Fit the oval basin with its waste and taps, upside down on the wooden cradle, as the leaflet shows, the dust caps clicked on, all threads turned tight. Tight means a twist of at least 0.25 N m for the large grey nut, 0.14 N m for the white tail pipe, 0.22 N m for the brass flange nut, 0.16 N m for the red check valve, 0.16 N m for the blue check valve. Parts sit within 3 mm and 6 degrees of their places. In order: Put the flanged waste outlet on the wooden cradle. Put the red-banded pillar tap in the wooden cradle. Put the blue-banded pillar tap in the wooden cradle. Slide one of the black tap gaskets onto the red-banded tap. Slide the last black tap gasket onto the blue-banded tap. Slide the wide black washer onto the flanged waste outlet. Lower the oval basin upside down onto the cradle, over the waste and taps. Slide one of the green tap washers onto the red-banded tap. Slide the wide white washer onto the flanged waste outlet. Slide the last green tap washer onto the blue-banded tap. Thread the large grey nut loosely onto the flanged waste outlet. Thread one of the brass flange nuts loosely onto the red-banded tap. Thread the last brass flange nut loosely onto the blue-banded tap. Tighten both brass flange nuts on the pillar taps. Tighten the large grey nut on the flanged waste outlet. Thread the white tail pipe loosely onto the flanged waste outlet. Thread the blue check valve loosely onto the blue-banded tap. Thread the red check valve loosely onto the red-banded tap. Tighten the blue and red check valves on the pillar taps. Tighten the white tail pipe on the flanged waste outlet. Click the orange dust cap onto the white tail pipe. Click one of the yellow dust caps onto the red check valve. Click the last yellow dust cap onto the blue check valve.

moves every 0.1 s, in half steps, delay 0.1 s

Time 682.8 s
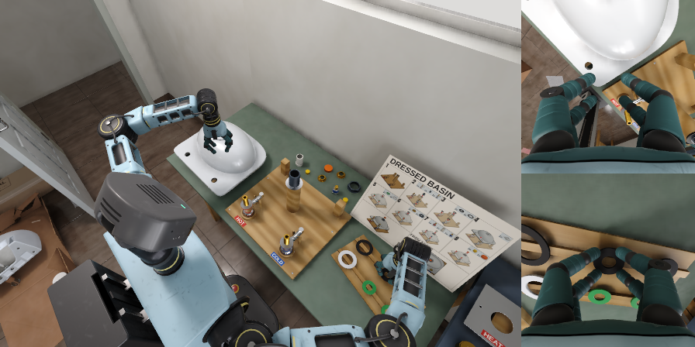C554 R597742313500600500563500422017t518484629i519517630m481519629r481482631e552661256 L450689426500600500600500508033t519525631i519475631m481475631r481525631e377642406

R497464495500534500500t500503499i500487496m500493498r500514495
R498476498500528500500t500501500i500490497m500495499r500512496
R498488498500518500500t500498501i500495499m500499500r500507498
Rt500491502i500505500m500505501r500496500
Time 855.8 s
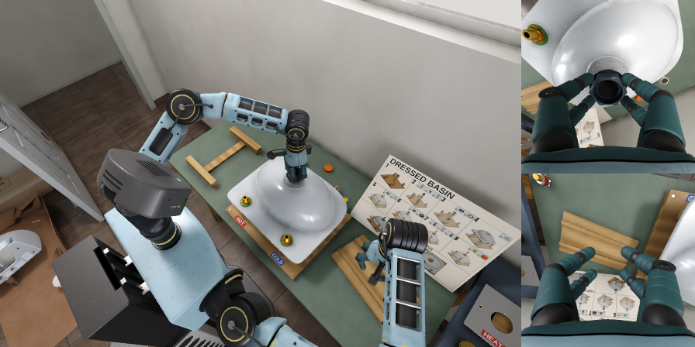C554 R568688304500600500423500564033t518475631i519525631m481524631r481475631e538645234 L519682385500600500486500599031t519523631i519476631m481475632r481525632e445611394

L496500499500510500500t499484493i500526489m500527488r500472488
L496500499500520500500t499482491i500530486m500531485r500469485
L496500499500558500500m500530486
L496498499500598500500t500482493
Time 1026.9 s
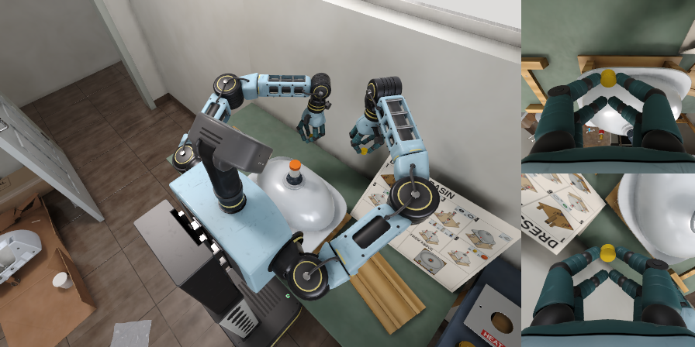C554 R577666396500600500400500504016t519484631i519516631m481508628r481493628e574628321 L538688429490599491566500425016t519516631i519484631m481492628r481508628e467635438

Lt500491497i500513495m500504498r500496498
Li500514494m500505498r500495498 B499500500
Li500513495m500503499r500497499 B492502500
Lt500492497m500502499r500498499 B479506500
Lt500493498i500512496m500501500r500499500 B465511500
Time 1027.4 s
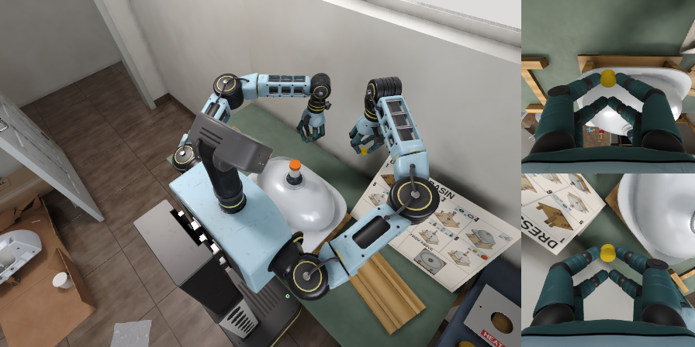C554 R576667396500600500400500504016t519484631i519516631m481508628r481493628e571628319 L537688429489599491566500425015t519516631i519484631m481493628r481506628e463635436

B454515500
Li500511496 B447517500
Lm500501500r500499500 B445517500
Lt500494498i500510496m500499500r500501500 B447516500
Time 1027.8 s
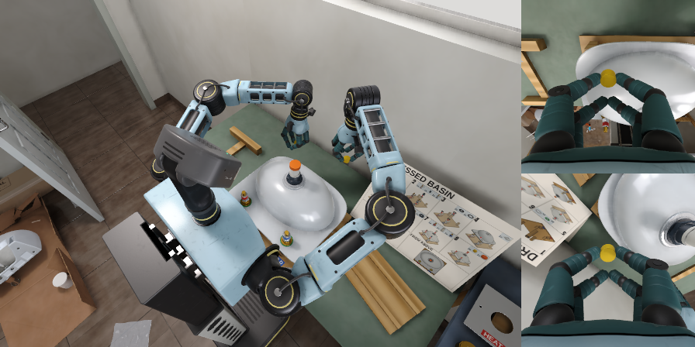C554 R555666386500600500400500504016t519484631i519516631m481508628r481493628e550628310 L516687419490599491566500425015t519516631i519484631m481493628r481507628e442635427

Li500509497 B454514500
Lt500495498i500508497m500498500r500502500 B465511500
B478507500
L504502501t500494498i500510497m500501500r500499500
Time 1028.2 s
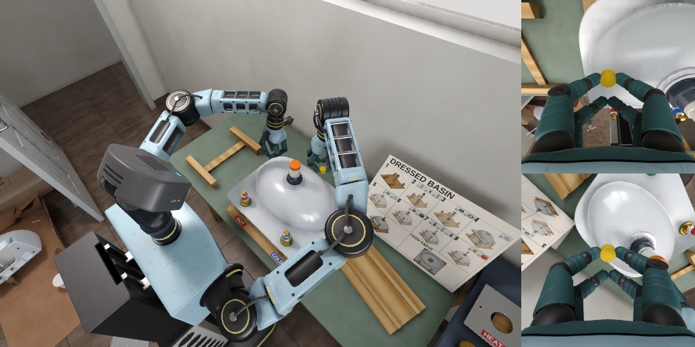C554 R538666378500600500400500504016t519484631i519516631m481508628r481493628e535628303 L499687411490599491566500425016t519516631i519484631m481491628r481508628e428635420

Lt500492498i500512496m500504499r500496499
Lt500490497i500516494m500507498r500493498
Lt500491497i500515494m500505498r500495498
Lt500493497i500512495m500502499r500499499
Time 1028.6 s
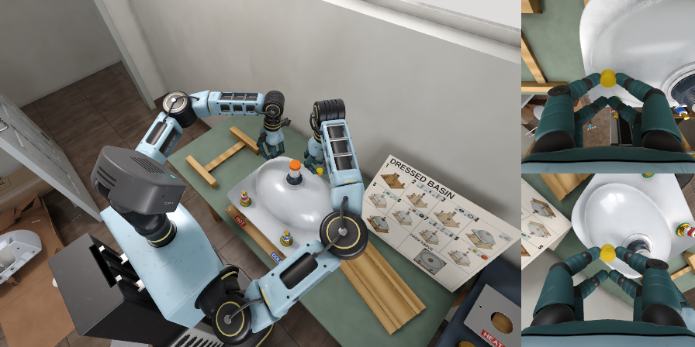C554 R539667379500600500400500504016t519484631i519516631m481508628r481493628e535628303 L499688412489599491566500425015t519515631i519484631m481493628r481506628e428635420

Lt500495498i500509496m500499500r500502500
Lt500496499i500508497m500497501r500503501
hold
Lt500493498i500511496m500502499r500498499
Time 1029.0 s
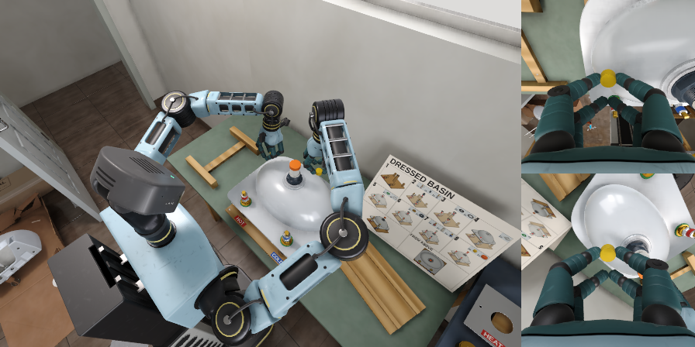C554 R537666378500600500400500504016t519484631i519516631m481508628r481493628e535628303 L498687411490599491566500425016t519516631i519484631m481492628r481508628e427635420

hold
Lm500502499
Li500510497r500499500
Lt500494498m500499500r500500501
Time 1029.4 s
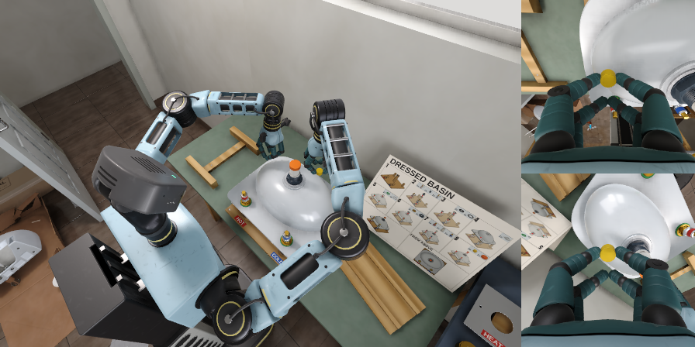C554 R537666378500600500400500504016t519484631i519516631m481508628r481493628e535628303 L498688411490599491566500425016t519516631i519484631m481493628r481507628e427635420

R495498493 L493500493i500509497
R481494479500498500500 L480498475r500501500
R464494460500496500500 L459498451t500495498i500508497m500499501r500501500
R445508439500492500500 L433498423
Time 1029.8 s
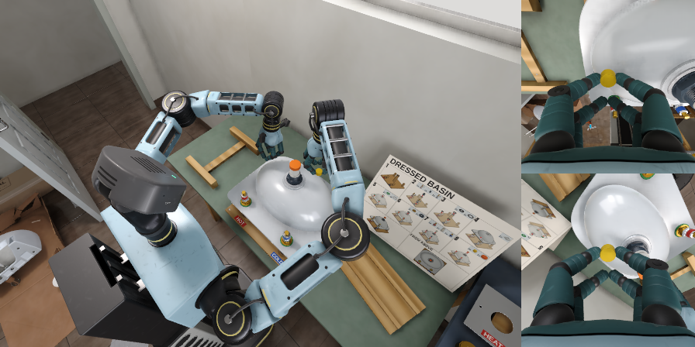C554 R536666377500600500400500503016t519484631i519516631m481508628r481493628e536628300 L497688409490599491566500425016t519516631i519484631m481492628r481508628e425634421

R431530423500492500500i500490497m500499500r500501500 L412502400i500509497
R424562414500490500500t500507498i500488495m500497499r500502499 L398512385t500494498i500510496m500501499r500499499
R423586411498490502500t500508497i500486494m500496498r500504498 L395522381t500493498i500511496m500502499r500498499e445496514
R422598413498490502500t500509497i500485494m500495497r500505497 L400528386m500503499
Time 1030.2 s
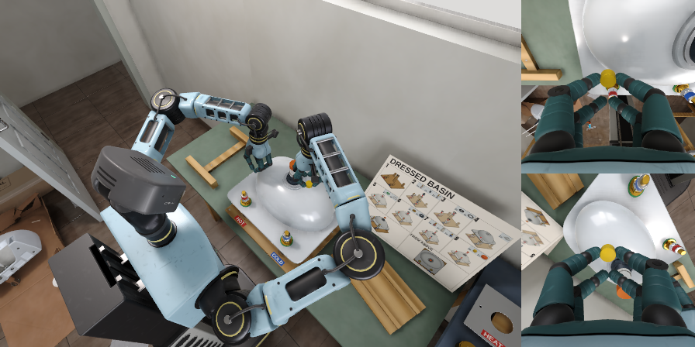C554 R525672365501600501400501498015t519484631i519516631m481508628r481493628e541631289 L483689393491599492566500425016t519516631i519484631m481491628r481508628e415634424

R426600416497490504500t500510496i500484493m500494497r500506497 L414526402t500492497i500512495m500503499r500497499
R433590425498492502500t500511496i500483493m500493497r500507497 L436524428m500502499r500498499
R445578439498492502500t500512496i500482492m500493497r500508497 L457520453t500493498i500511496r500499500
R460558455i500481492m500492496r500508496 L476514472
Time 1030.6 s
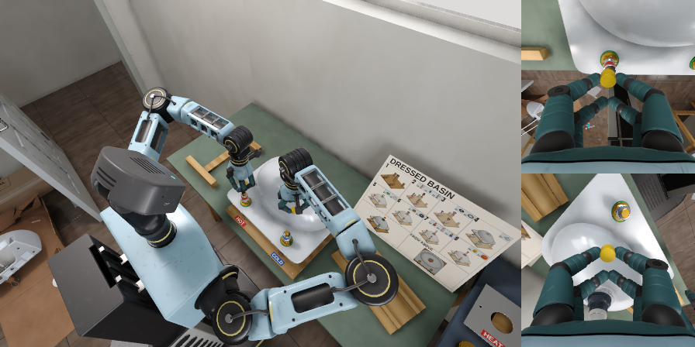C554 R513688352501600501400501493015t519484630i519515630m481507627r481494627e545637281 L470693378491599492566500425015t519515631i519484631m481493628r481507628e411634425

R474540472t500511496 L486508486
R484524483500498502500t500510497i500483493m500494497r500506497 L493504491
Rt500506498i500489496m500499500r500499500 Li500510497m500499500
R495506495t500503499i500493497m500504501r500496501 Lt500494498r500501500
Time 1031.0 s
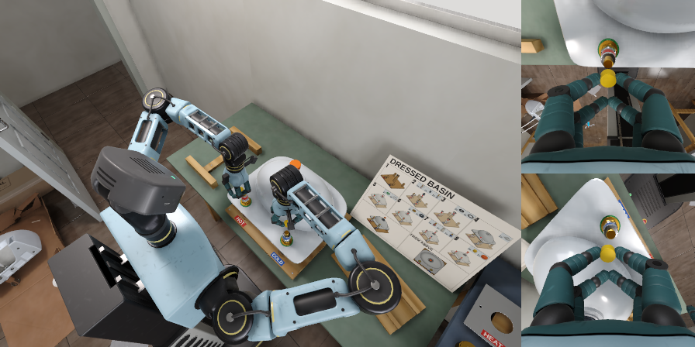C554 R509695347500600500400501491015t519484631i519515630m481507627r481495627e545639280 L467695376490599491566500425016t519516631i519484631m481493628r481507628e411634425

Ri500493498 Li500509497
Rt500504499
Rt500506498i500491497m500499500r500501500
Rt500507498i500490496m500497499r500503499 Li500510496r500499500
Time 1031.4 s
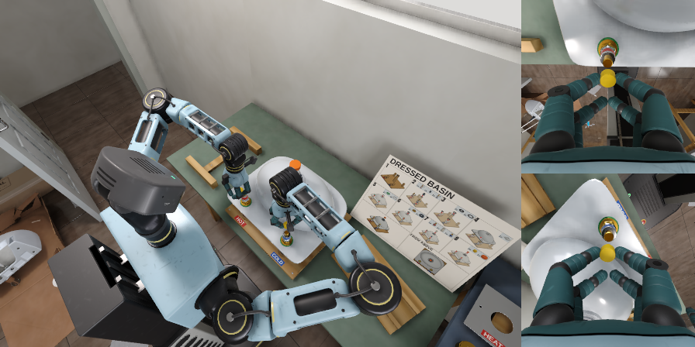C554 R509696347500600500400500491016t519484631i519516631m481509628r481492628e545639280 L467695375490599491566500425016t519516631i519484631m481492628r481508628e411634425

hold
hold
R500500490t500506498m500499500r500501500 L505504507
R498502484i500491497 L512508514
R499504478m500500501r500500501 L512512512
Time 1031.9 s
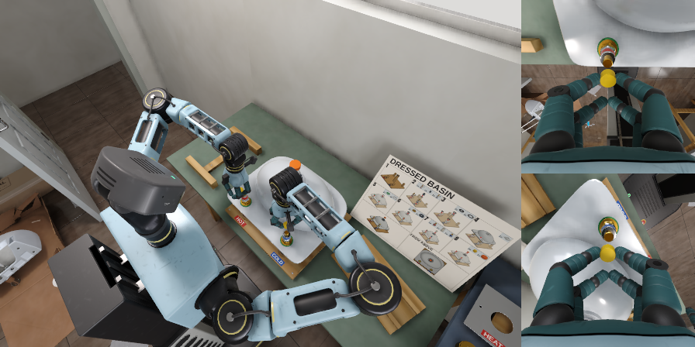C554 R509696346500600500400500491015t519484631i519515631m481508628r481493628e545639279 L468695376490599491566500425016t519516631i519484631m481492628r481507628e411635425

R497506477 L507514505
R498508484t500505498m500501500r500499500 L502514500
R498512490t500505499i500492497r500499500 L498514500500504500500t500491497i500514495m500504499r500496498
R499512496498500500500t500504499m500501500 L496512501500520500500t500482492i500526487m500516492r500484491
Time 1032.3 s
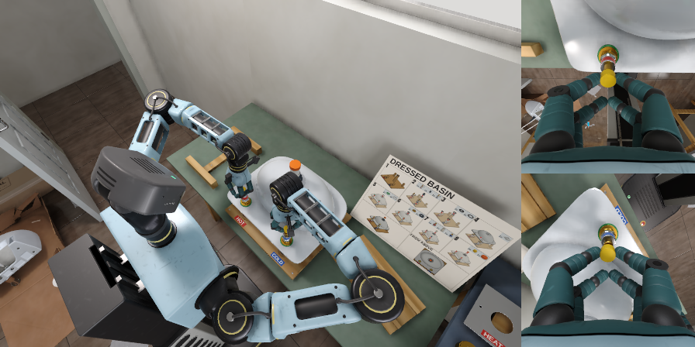C554 R509697343500600501400500491016t519484631i519516631m481509629r481493628e546640276 L469698377490599491566500425016t519516631i519484631m481492628r481507628e412636425

R498512498498498500500t500506499i500491497m500499500r500501500 L495510503500538500500t500474485i500538475m500528481r500472480
R496510499500480500500t500510496i500484494m500493497r500507497 L495506505500552498500t499472484i500540472m500528479r500472479
R492510497500462500500t500514494i500480491m500488494r500512494e500500502 L495506505500554500500i500541472m500528479r500472479e508502499
R490508497500448500500 L495504503500540500500t500474486
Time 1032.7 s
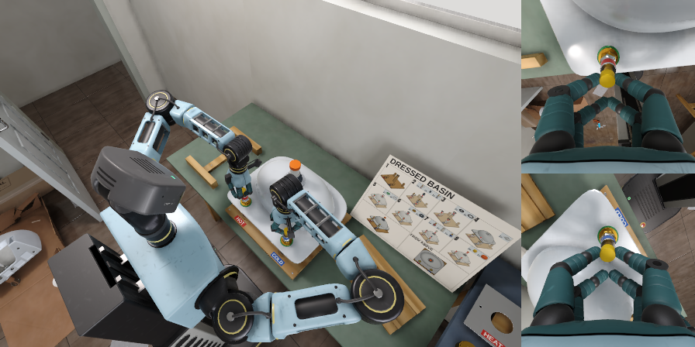C554 R509699343500600500401500485015t519484631i519515631m481507628r481494628e546641277 L469699378488599493549500413013t519513630i519484631m481495627r481505627e413637425

R490506497500446500500t500515494i500476489m500487493r500512493
R492504497500460500500t500517493i500472486m500484491r500516491
Rt500520491i500469482m500480488r500519488
Rt500519492i500470484m500482490r500518490
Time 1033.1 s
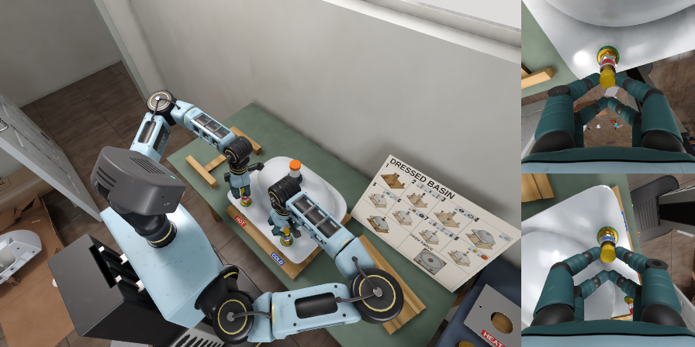C554 R507700343500600500409500459013t519485630i519515630m481506627r481495627e546641277 L469700379487599495537500407013t519514630i519484631m481495627r481505627e413637425

Rt500513495i500479490m500490495r500510495
hold
hold
Rm500490495
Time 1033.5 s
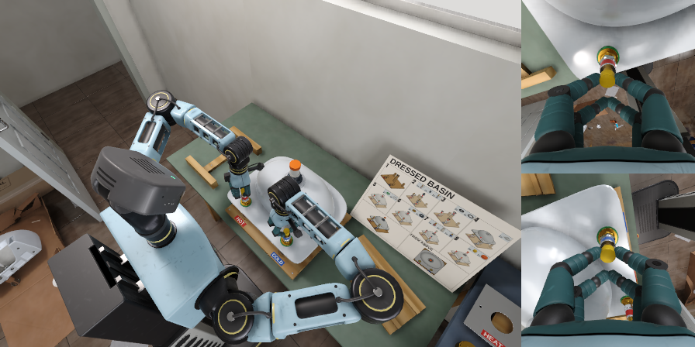C554 R507700343500600500409500458014t519485630i519515631m481506627r481495627e546641277 L469700379487599495537500407013t519514630i519484631m481495627r481505627e413637425

hold
R498498500
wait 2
R498506500 L498506500
R498514500 L498514500
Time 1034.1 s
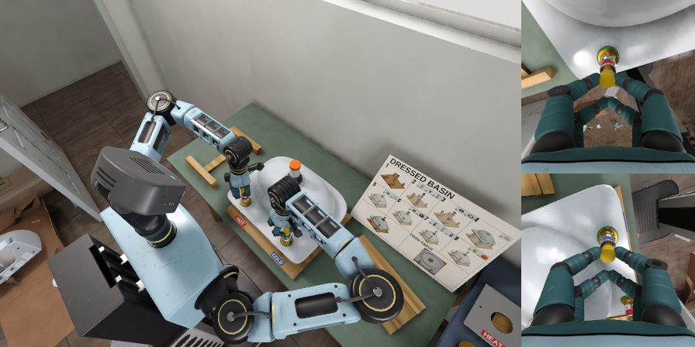C554 R507700343500600500409500458014t519485630i519515631m481506628r481495627e546641277 L469700379487599495537500407013t519514630i519484631m481495627r481505627e413637425

R498518500 L498518500
R498518500 L498516500
R498514500 L498514500
R498512500t500514495i500477489m500488494r500512494 L498512500
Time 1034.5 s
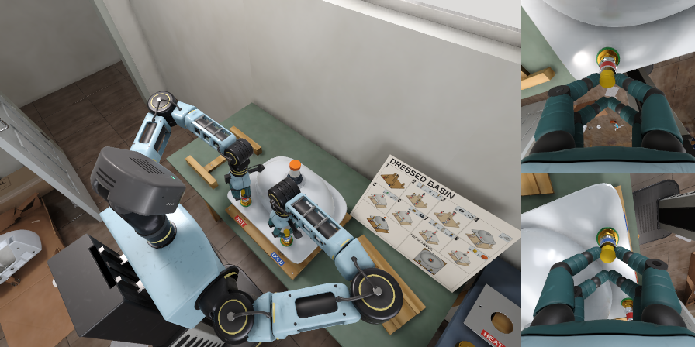C554 R507703343500600500409500458014t519485630i519515630m481506628r481495627e546642277 L468702379487599495537500407013t519514630i519484631m481495627r481505627e414638425

Rt500517493i500473486m500484491r500516491
R498510502t500520491i500470483m500480488r500520488
Rt500523489i500467480m500477485r500523485
Rt499525487i500464477m500474482r500526482
Rt499528485i500461473m500471478r500528478
hold
R498504502m500471479 L498506502
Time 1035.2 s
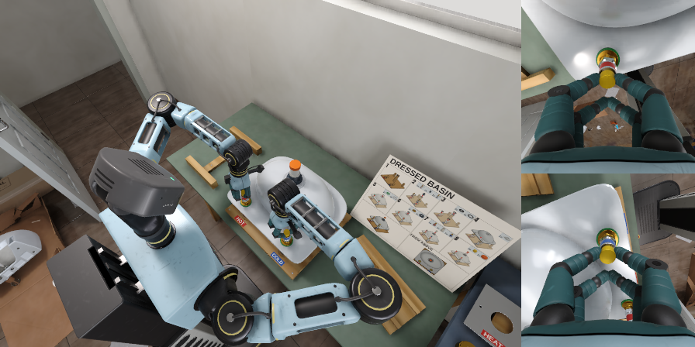C554 R507703342501600499409500458012t519486630i519514630m481506627r481496627e546642278 L469702378488599495537500407013t519514630i519484631m481495627r481505627e414638425

R498500502 L498500502
R498496502 L498496500
R497492504 L498492500
R497492504 L498492500
R498492502 Li500541470
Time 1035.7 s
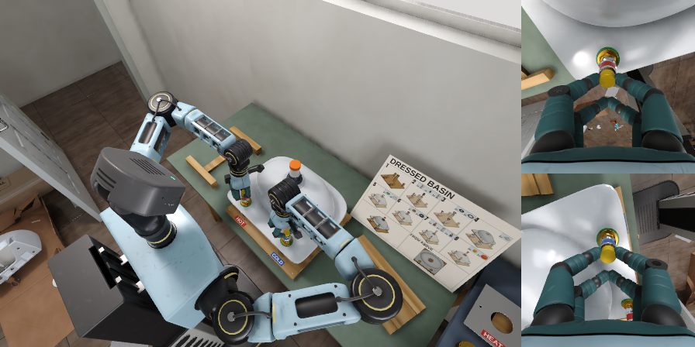C554 R508703342500600499409500458012t518486630i519515630m481506627r481496627e546642277 L469702378487599495537500407013t519514630i519484631m481495627r481505627e414638425

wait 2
Rt500520490i500468481m500477485r500522485 L498494500t500480491i500533481m500522486r500478486
Rt500507497i500488495m500492496r500508496 Lt500493497i500513495m500508496r500492496
Rt500499500i500501500m500501500r500499500 Lt500501500i500499500m500499500r500501500
R496494501t500497500i500503500m500503500r500497500 Lt500503500i500497500m500497500r500503500
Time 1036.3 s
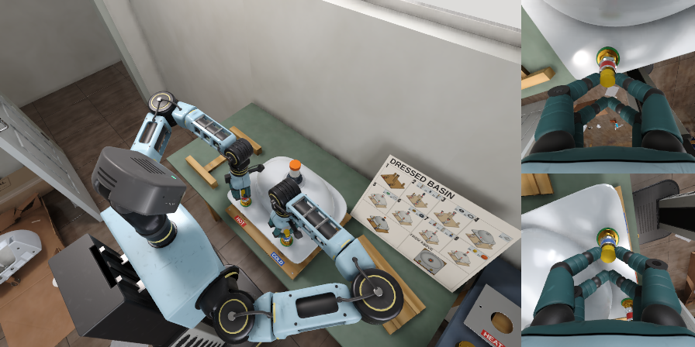C554 R508702343500600500409500458014t519485630i519516631m481506628r481495627e546642277 L469702379487599495537500407015t519515631i519484631m481494627r481505627e414638425

Rt500496500i500504500m500505500r500495500 Lt500504500i500495500m500495500r500505500
Rt500493500i500506500m500510502r500488502 Lt500506500i500493500m500490502r500511502
Rt500493501m500511503r500487503 Lt500506500i500495500m500489503r500512503
Rt500497501i500503500m500510503r500489503 Lt500503500i500499500m500490503r500510503
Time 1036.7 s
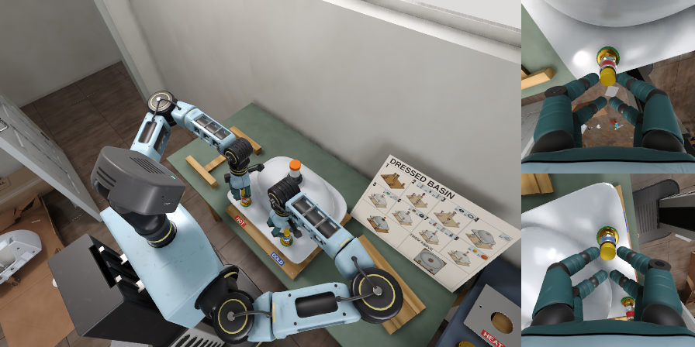C554 R507702343500600500409500458026t519479631i519521631m481513629r481487629e546642277 L468701379487599495537500407027t519521631i519478631m481487628r481513628e414638425

Rr500493502 Lm500493502r500507502
Rt500501500m500504501 Li500501500
Lm500497501
hold
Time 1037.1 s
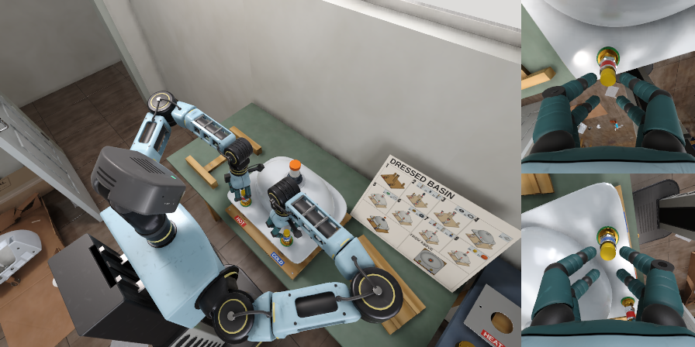C554 R507702343500600500409500458029t519477631i519523631m481522631r481478631e546642277 L468701379487599495537500407029t519523631i519477631m481478631r481521631e414638425

Rm500501500r500499500 Lr500501500
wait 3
R498496498 L498496500
R501478496 L496478499
R505456493 L493458505
R528440478 L476442523
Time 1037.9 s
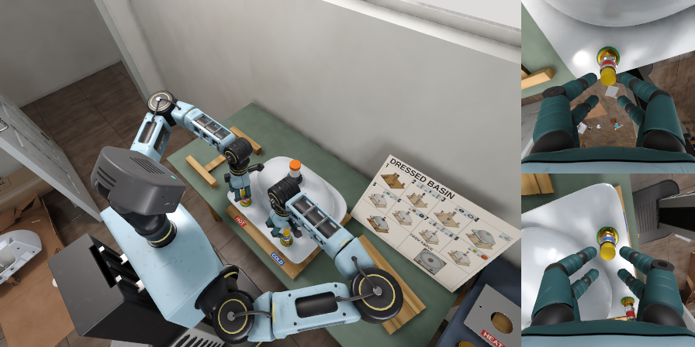C554 R507700343500600500409500458029t519477631i519523631m481522631r481478631e546641276 L468699379487599495537500407029t519523631i519477631m481478631r481522631e413637425

R553436460 L459436546
R582442440 L440442574e404492506
R598448428 L430450590
R587460420 L428460590
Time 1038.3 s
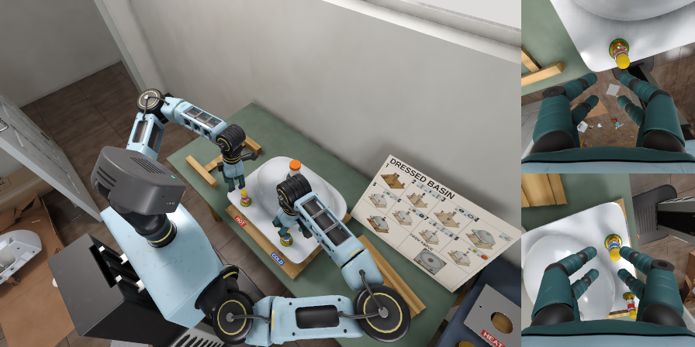C554 R517690336500600500409500458029t519477631i519523631m481522631r481478631e545640262 L462690387488599495537500407029t519523631i519477631m481478631r481522631e398635426

R565468421 L431468579
R535480430 L443478554
R514488448 L455486532
R501494466 L469492516
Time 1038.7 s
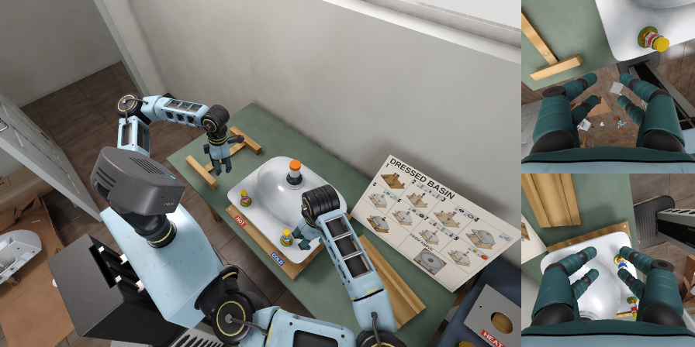C554 R527685324500600501409500458029t519477631i519523631m481522631r481478631e542642248 L451684400488599494537499407029t519523631i519477631m481478631r481522631e384638425

R499496482
L491498503
hold
hold
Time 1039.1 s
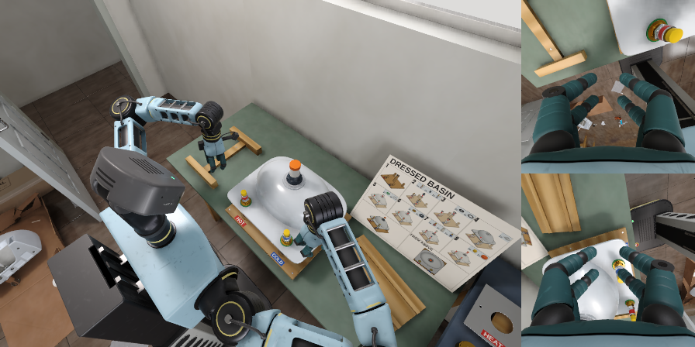C554 R527684321500600500409500458029t519477631i519523631m481522631r481478631e541642247 L448684401487599495537500407029t519523631i519477631m481478631r481522631e382639425

hold
hold
hold
hold
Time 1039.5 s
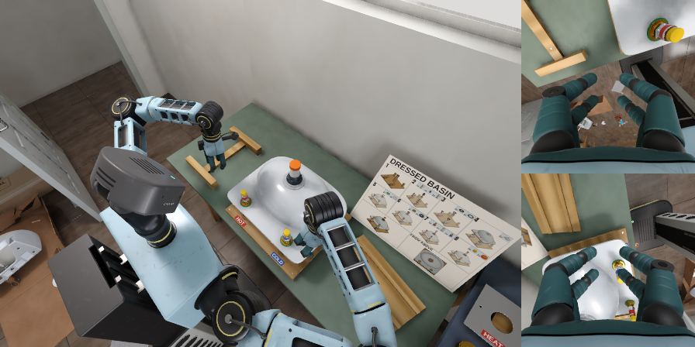C554 R527684321500600500409500458029t519477631i519523631m481522631r481478631e541642247 L448684401487599495537500407029t519523631i519477631m481478631r481522631e382639425

hold
hold
hold
hold
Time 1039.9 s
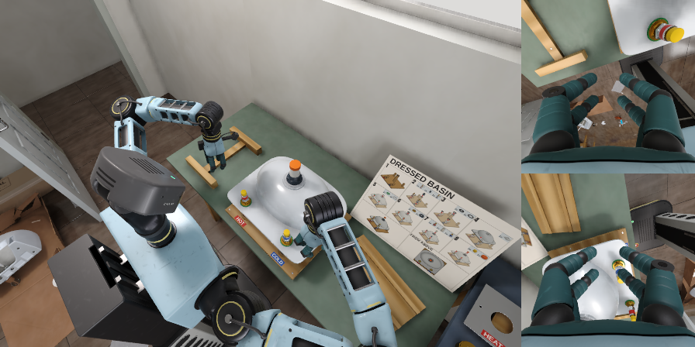C554 R527684321500600500409500458029t519477631i519523631m481522631r481478631e541642247 L448684401487599495537500407029t519523631i519477631m481478631r481522631e382639425

done
